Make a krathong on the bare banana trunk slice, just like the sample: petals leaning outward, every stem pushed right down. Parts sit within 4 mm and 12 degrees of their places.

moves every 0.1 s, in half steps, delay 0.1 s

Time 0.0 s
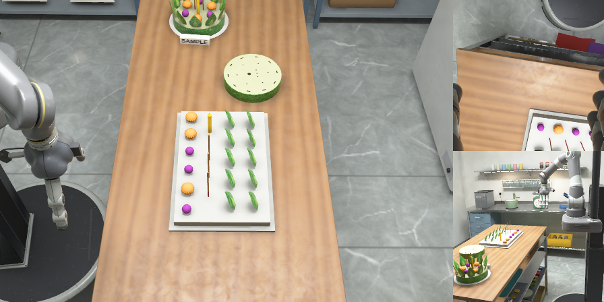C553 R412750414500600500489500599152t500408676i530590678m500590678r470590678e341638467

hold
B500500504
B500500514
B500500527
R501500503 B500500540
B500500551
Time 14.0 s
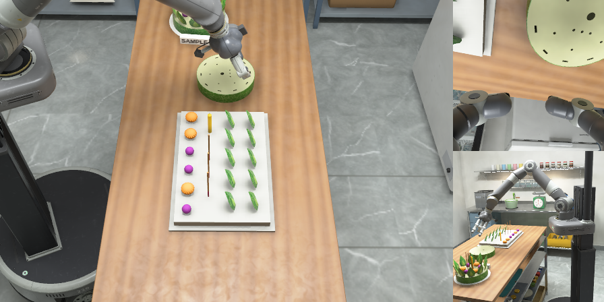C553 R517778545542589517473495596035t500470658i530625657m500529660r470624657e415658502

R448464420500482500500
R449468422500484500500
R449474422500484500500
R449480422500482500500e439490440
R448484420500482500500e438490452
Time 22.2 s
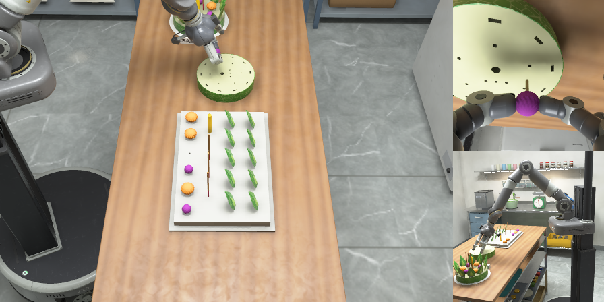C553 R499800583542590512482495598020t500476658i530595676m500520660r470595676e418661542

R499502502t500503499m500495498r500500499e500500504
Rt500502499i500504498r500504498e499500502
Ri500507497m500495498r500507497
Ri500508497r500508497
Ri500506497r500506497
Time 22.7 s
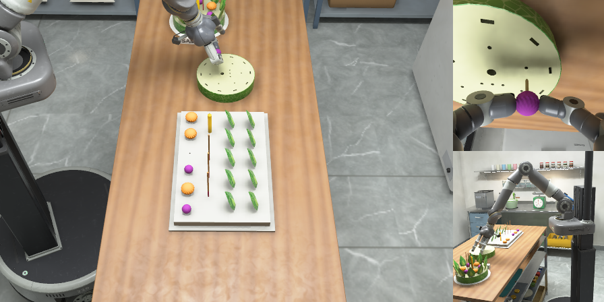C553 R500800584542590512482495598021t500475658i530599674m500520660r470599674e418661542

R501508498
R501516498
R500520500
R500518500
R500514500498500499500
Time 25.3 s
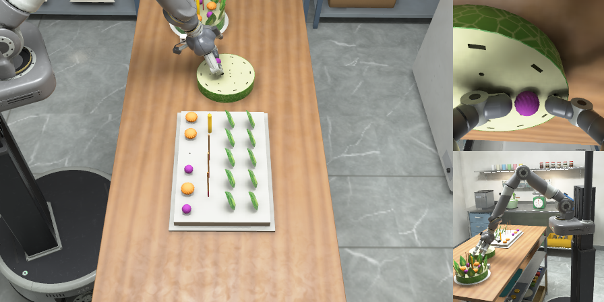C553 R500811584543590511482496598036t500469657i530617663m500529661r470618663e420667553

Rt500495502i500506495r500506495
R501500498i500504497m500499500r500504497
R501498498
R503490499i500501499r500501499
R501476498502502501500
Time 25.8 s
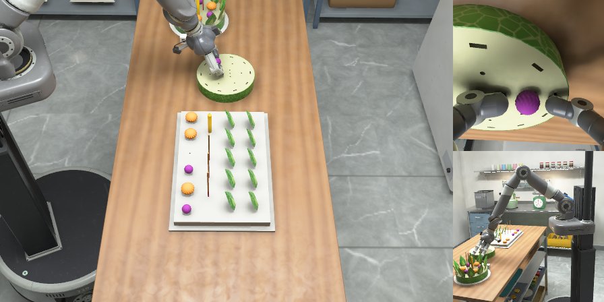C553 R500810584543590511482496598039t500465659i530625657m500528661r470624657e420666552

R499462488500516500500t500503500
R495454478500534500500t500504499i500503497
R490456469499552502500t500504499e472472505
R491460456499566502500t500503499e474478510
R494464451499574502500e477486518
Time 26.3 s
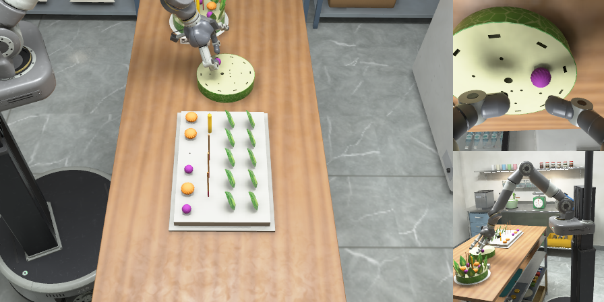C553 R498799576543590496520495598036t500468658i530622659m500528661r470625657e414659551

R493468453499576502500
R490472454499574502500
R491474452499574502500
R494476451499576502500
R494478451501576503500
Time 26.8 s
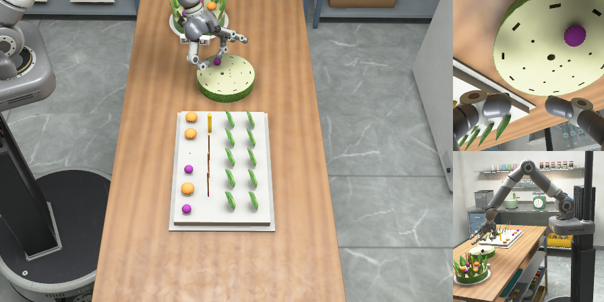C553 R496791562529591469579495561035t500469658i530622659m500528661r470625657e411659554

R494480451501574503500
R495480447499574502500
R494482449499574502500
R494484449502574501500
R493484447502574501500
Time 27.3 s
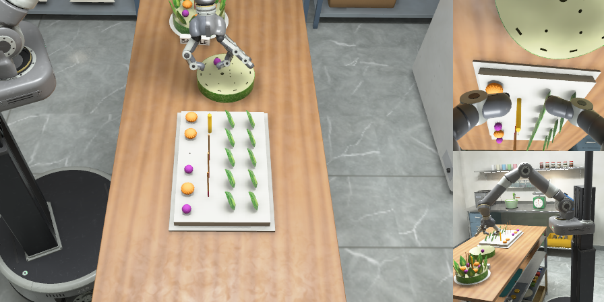C553 R493786549502592460600496494035t500469658i530622659m500528661r470625657e416663554

R494482445499574502500
R495484447499574502500
R495486447502574501500
R494486445503572499500
R492486444501572498500
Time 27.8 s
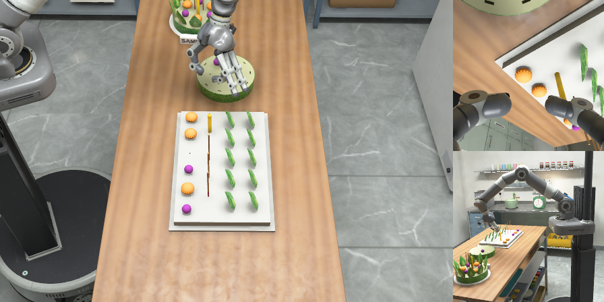C553 R491781534475592470571496430035t500469658i530622659m500528661r470625657e423668548

R492488446500574500500e522510457
R492490446502574501500
R493488442503572499500
R491488443501574498500
R490490445500574500500
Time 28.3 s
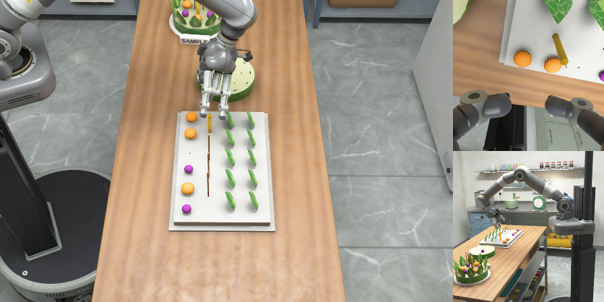C553 R489778519463593494507496400035t500469658i530622659m500528661r470625657e427669536

R490492445500572500500
R491492443501572498500
R488492444501574498500
R487492446501572498500
R489494447501572498500
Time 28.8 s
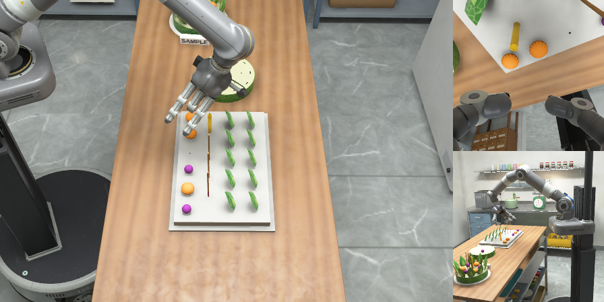C553 R486776505469593519441497420035t500469658i530622659m500528661r470625657e427667526

R487496446500574500500
R487498446498574499500
R487500446499572497500
R486502448499572497500
R486504448498572499500
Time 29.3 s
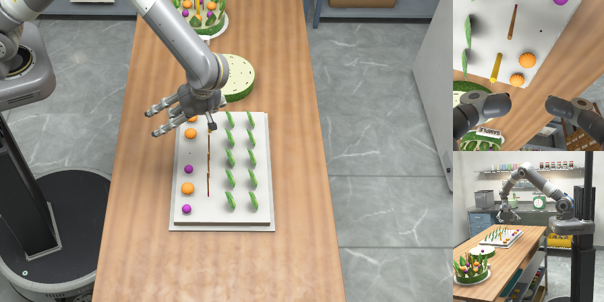C553 R483776490490593535402497479035t500469658i530622659m500528661r470625657e423663521

R486506448498572499500
R485512450498574499500
R487518450497572501500
R488528453497570501500
R488540457498562499500
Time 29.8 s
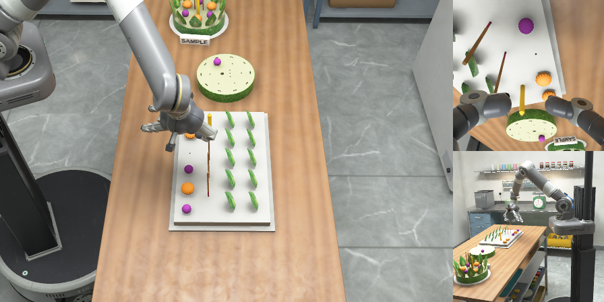C553 R480780476514594532412497547035t500469658i530622659m500528661r470625657e422662521

R491558472498540499500
R496572485498520499500
R500578496498508499500
R500570500
R497550501
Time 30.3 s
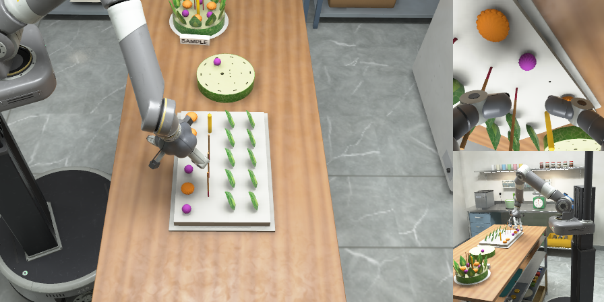C553 R479799472520594528423497564035t500469658i530622659m500528661r470625657e430671520

R499530502
R500514500
hold
hold
hold
R500508500
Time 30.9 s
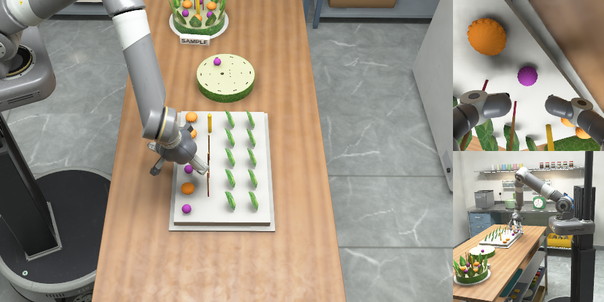C553 R479803472521594528423498564035t500469658i530622659m500528661r470625657e431673519

R500520500
R497536501501500503500
R497544501
R500538500
R500526500
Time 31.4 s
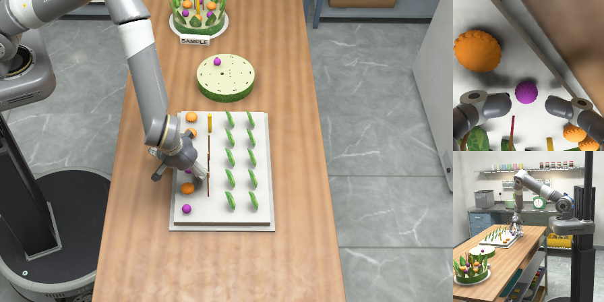C553 R479812472519594528423496564035t500469658i530622659m500528661r470625657e435679518

R500514500
R498506499
hold
hold
Rt500503501i500502498m500495500
Rt500504501
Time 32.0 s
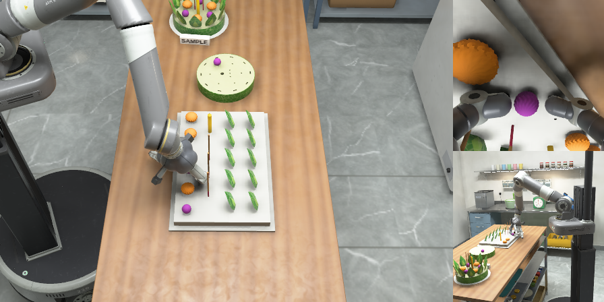C553 R479813472520594528423497564035t500470657i530622659m500528661r470625657e436680517

Rt500504500m500494499
Rt500503500i500503497m500494500
Rt500503500m500495500
Rt500503500m500495500
Rt500499500m500499499
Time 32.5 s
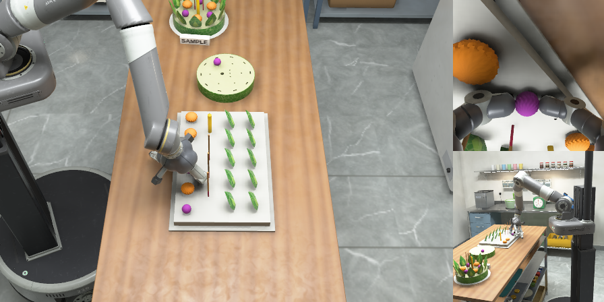C553 R479813472520594528423497564022t500474658i530621661m500520661r470625657e436680517

Rt500500499i500503497m500496498r500498502
Rt500502498i500499501m500493496r500493506
Rt500504498i500495504m500492496r500493506
R500498500i500493506m500494497r500492506
R500490500t500503499i500492506m500496499r500492506
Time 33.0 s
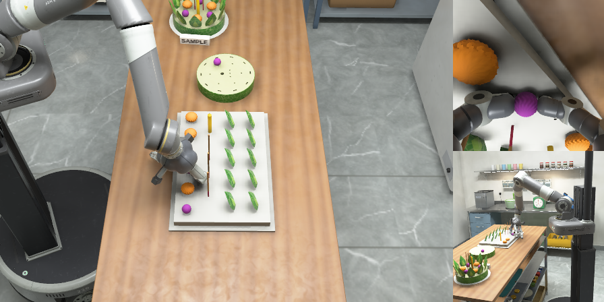C553 R479814472519594528423497564020t500474657i530617664m500518659r470619662e436680517

R500482500t500503500i500496503m500497500r500492506
R499472502r500492505
R499464502i500503498m500496499r500493504
R500468500t500502499
R500478500r500497502
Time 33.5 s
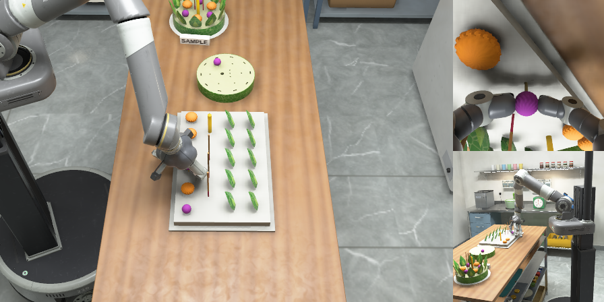C553 R479807472520594528423497564020t500475658i530611668m500519661r470607670e433675519

R502488501
hold
hold
hold
R500488500
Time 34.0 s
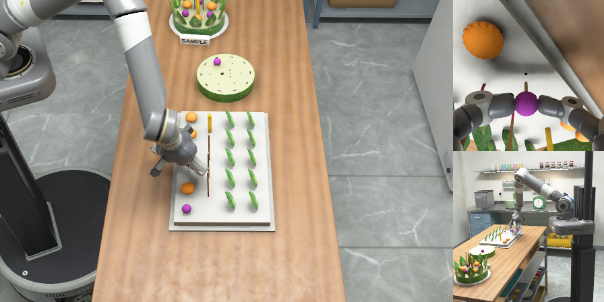C553 R479804472520594528423497564020t500475658i530613667m500519661r470605672e432674519

R500474500
R498450499
R499430502
R504420511500496500500m500495498
R506424525500492500500t500503499i500499500m500494497r500498501
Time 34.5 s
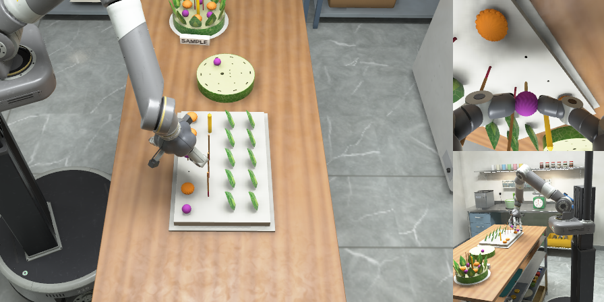C553 R479790473520594528423497563020t500475658i530613667m500519660r470604672e426666522

R514434552500484500500i500498502r500495502
R520448577499476502500t500504498i500497502m500493496r500494503
R523466594499470502500t500505498i500493505m500492496r500494503e474478534
R526480604499468502500r500495502
R527492606501466503500i500496502m500493497r500496502
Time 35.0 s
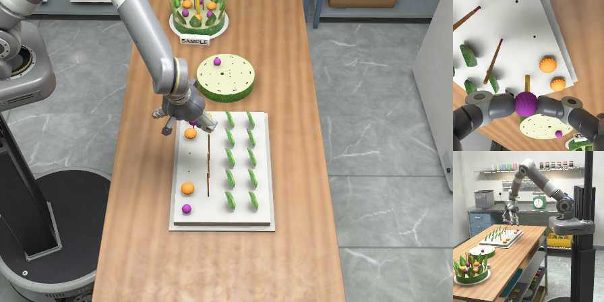C553 R484777494513594531410498544019t500475658i530607671m500518660r470597675e417658532

R528502609502466501500t500503499i500501499m500496498r500498501
R528512607500466500500t500502499i500504497m500497499r500503499
R527514606500468500500i500501499r500506497
R525518606502468501500r500507497
R525524606500468500500i500499500r500506497
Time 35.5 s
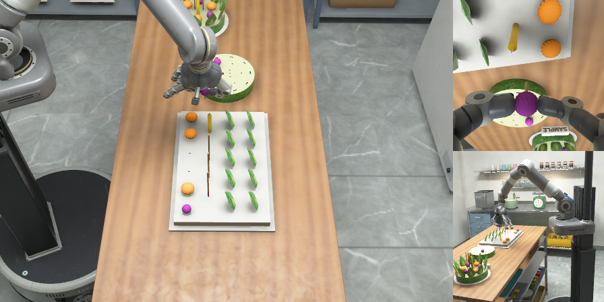C553 R491780524501594533401497513020t500475658i530606671m500519660r470600674e418661542

R527530605500468500500i500499500
R526534604500468500500
R524542598501470498500i500499501m500496498
R523548594501472498500
R520552577500476500500t500503499i500498501m500495498
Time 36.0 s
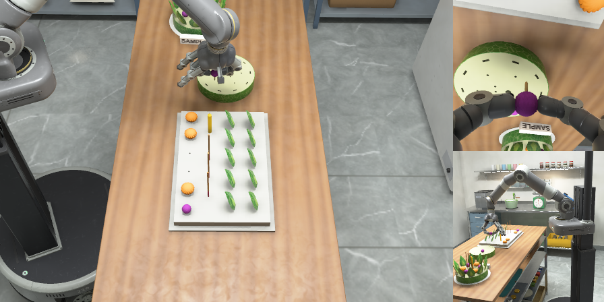C553 R498790552491595531401496484020t500475658i530605671m500519660r470604672e424671553

R514552557500482500500t500502499m500496498r500498501
R508542532501490498500t500503499i500498501m500495498
R503528512i500497502m500494498r500496502
R500514504501500498500t500504498i500495503m500493497r500495502
Rt500502499i500496502m500496498
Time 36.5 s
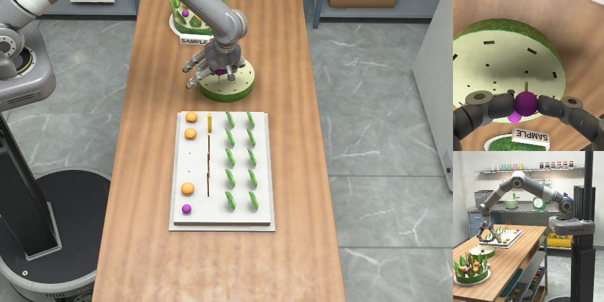C553 R500800560488595530403496475020t500475658i530601674m500518660r470600674e428679556

Ri500500499r500501500
Ri500503498r500504498
Ri500505497r500505498
hold
R498504499
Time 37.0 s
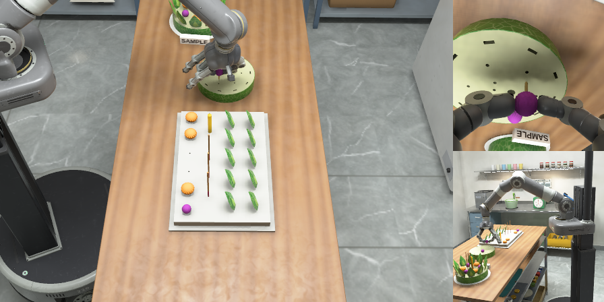C553 R500800560489595530403497475020t500474658i530603672m500518660r470603672e428679556

R498512499501500498500
R497518501i500501499r500501499
R499518502499500497500
R500518500
R500514500
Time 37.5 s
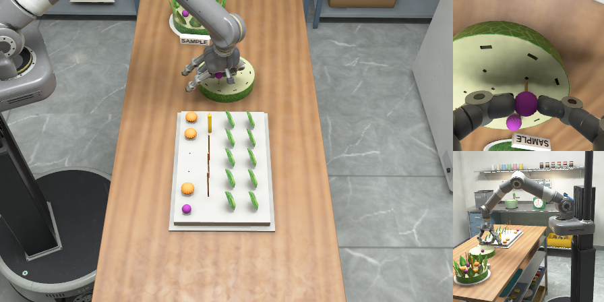C553 R499805561490595530403498475020t500474658i530604671m500518660r470605671e429680557

R500512500
R500512500
R500514500
R500516500
R500518500
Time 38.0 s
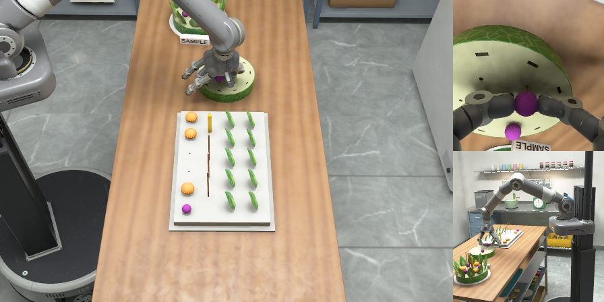C553 R499809561490595530403498475020t500474658i530604671m500518660r470605671e430683557

R500518500
R500514500
hold
hold
Ri500500501r500499500
Rt500501500i500500501m500499500
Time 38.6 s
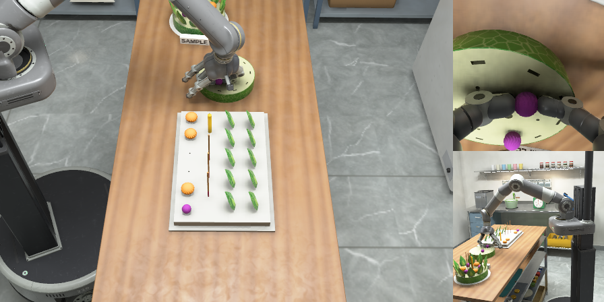C553 R499811561490595530403498475020t500475657i530605671m500519660r470604671e431684557

Rt500499500i500499500m500501500r500501500
Rt500498500i500499500m500502500r500501500
Rt500496500m500503500
R498500499t500495500m500504500
Rt500493501i500511494m500509500r500509494
Rt500493502i500513492m500509500r500514490
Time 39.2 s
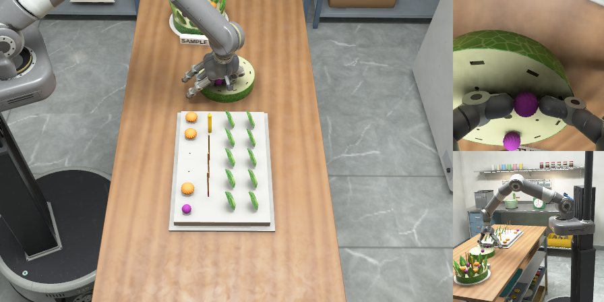C553 R499811560490595530403498475030t500470657i530606670m500524660r470606670e431684557

Rt500494502i500514490m500505500r500515489
Ri500511491r500511492
Ri500508493m500499500r500507495
Ri500505496
R502498501i500503498r500501499
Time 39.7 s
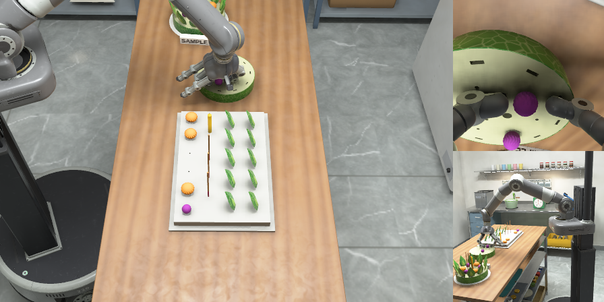C553 R499811560490595530403498475039t500466657i530623658m500528660r470624658e431684557

R502490501
R501480498t500500501r500501499
R497472488t500504500
R494466473t500505499
R491458452
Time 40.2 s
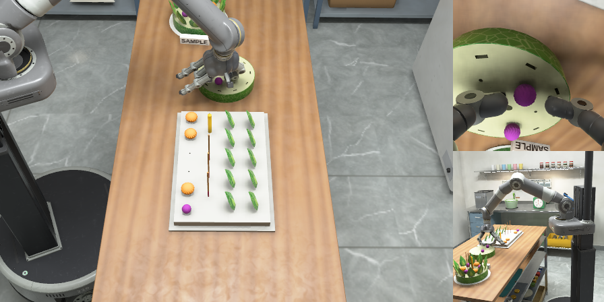C553 R499805558491595530403498475037t500467658i530625657m500528660r470623659e429680556

R487452431498498499500
R487448417t500501500
R485448412497498501500
R483452407r500502498
R483454407497498501500
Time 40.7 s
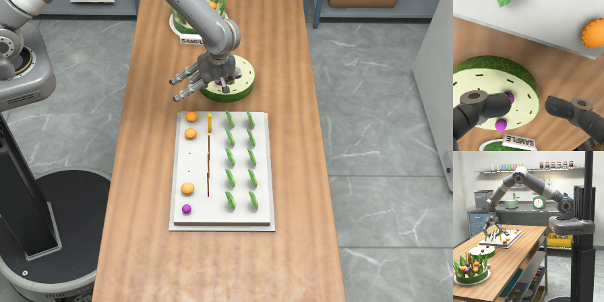C553 R495791536491595528404499473035t500469658i530625657m500528660r470623659e425670546

R484456405497496501500
R484458405497496501500r500503497
R484460405497498501500
R484462403497498501500
R484466403497498501500
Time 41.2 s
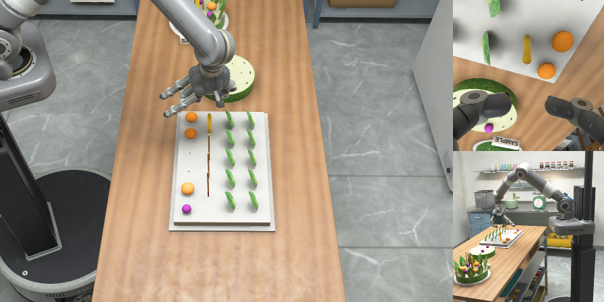C553 R491780509491596526404498471035t500469658i530625657m500528660r470623659e423664534

R484468403497498501500
R483470400496498500500
R482474398
R482480398498498499500
R482484398498496499500
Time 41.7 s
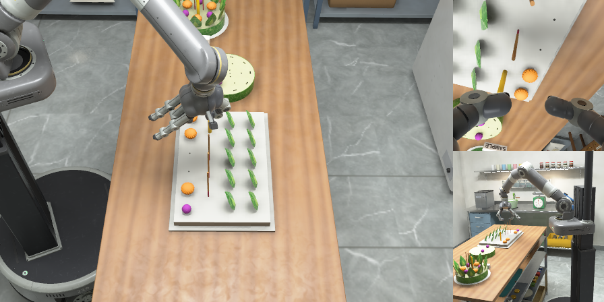C553 R486772481490597523405498469035t500469658i530625657m500528660r470623659e424664522

R482490398496496500500
R481498397496498500500
R482510398
R482522398496498498500
R485542408
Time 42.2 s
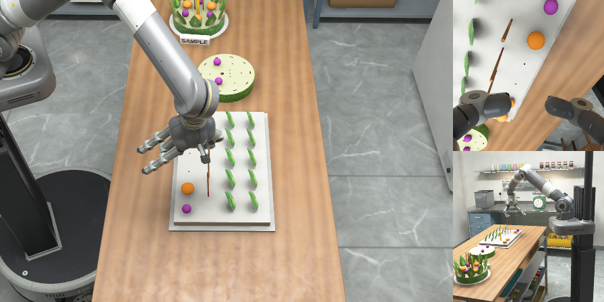C553 R481773452490597521406497467035t500469658i530625657m500528660r470623659e427669507

R485558421496498498500
R490578439
R493590457
R496588479
R499576493
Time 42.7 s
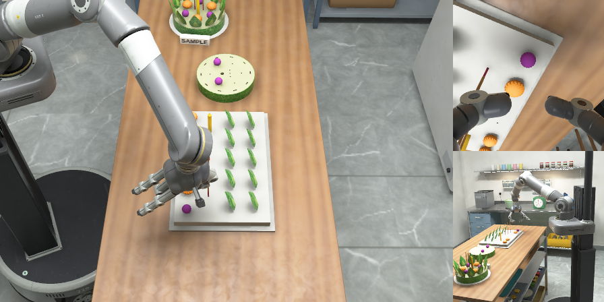C553 R478794437490598520406497466035t500469658i530625657m500528660r470623659e433683495

R500554500
R499532502
R499514502
hold
R500500500
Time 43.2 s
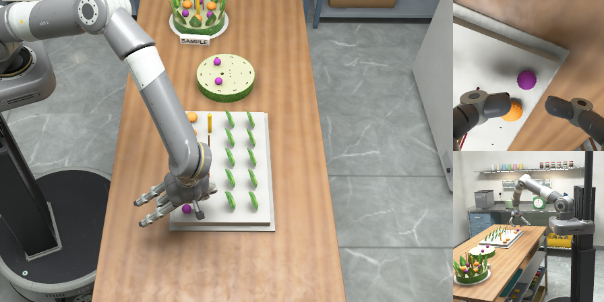C553 R478802437490598519406497466035t500469658i530625657m500528660r470623659e435687494

hold
R500502500
R500510500
R499520502
R499534502
R499546502498500499500
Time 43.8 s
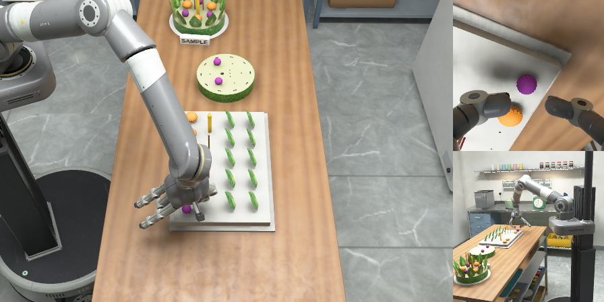C553 R478807437490598519406497466035t500469658i530625657m500528660r470623659e436690494

R500540500
R500526500
R500512500
R500506500
hold
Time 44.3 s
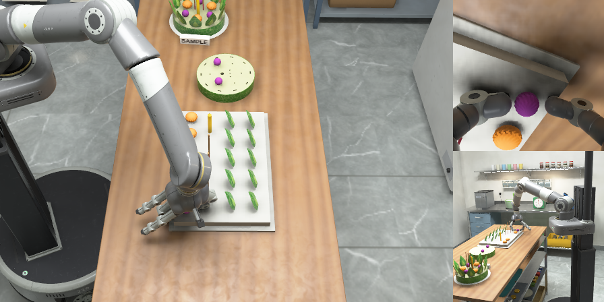C553 R478814437491598518406497466035t500470658i530625657m500528660r470623659e437693493

hold
Rt500504500m500496500r500502498
Rt500505500m500495500
hold
Rt500503500m500495500
Rt500502500m500495500
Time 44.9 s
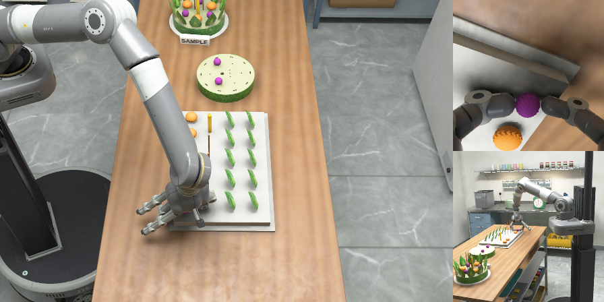C553 R478814437491598518406497466025t500474658i530625657m500523660r470622660e437693493

Rt500503500
Rt500499500m500499500
Rt500501499i500498502m500496498r500501499
Rt500503498i500494505m500493496r500497503
Rt500504498i500491507m500492496r500493506
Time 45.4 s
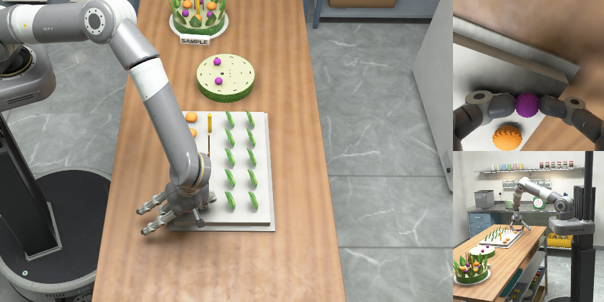C553 R478814437491598518406497466022t500475657i530623659m500520659r470620661e437693493

Rt500506498i500492506m500492497r500492506
R499490502t500504499i500492506m500495499r500492506
R499480502t500502500i500492505m500497500
R500470500i500492505r500496502
R500464500i500493504r500499500
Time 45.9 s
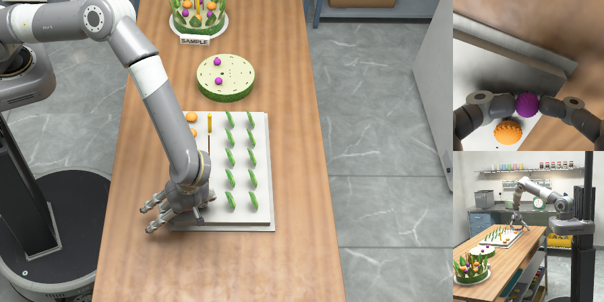C553 R478810437491598518406497466022t500475658i530609669m500520660r470610669e436691494

R500468500t500502499i500495503m500496498
R500478500r500497502
R500488500
hold
hold
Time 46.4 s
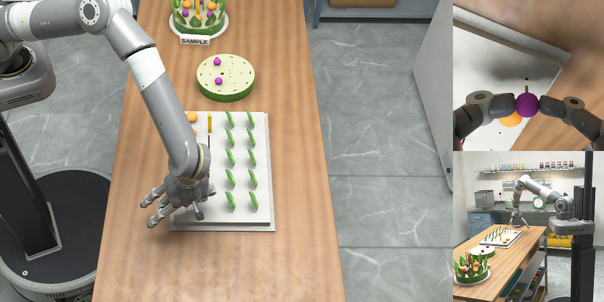C553 R478805437491598518406497466021t500475658i530604671m500520660r470606671e435688495

hold
R500490500
R500476500
R499454502
R501434507500498500500
R505416518500492500500e477452516
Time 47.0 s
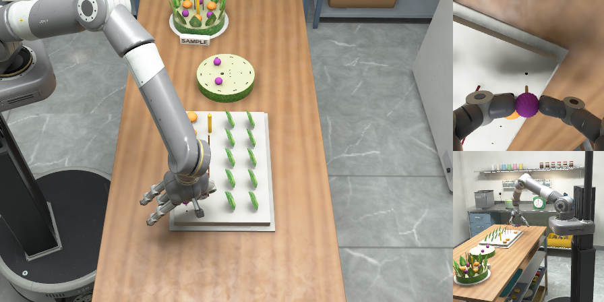C553 R478797437491598518406498466021t500475658i530604671m500520660r470606671e433683496

R509408533502488501500t500503499i500498501m500495498r500498501e474448523
R516414551502482501500i500495502m500494497r500497502e477450536
R522426569499476502500t500504499i500494503m500493497r500496502
R527442582499472502500t500504498i500494503m500492496r500496502
R528454589501470503500t500505498m500492496r500496502
